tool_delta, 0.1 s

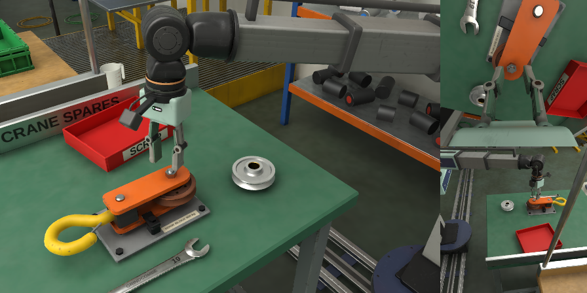R -95 459 599, -5 100 -5, -89 -3 45, 34. Base. Camera 581, 0 59 81, 100 0 0

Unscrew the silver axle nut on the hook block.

R494496516503492495500 B500500500
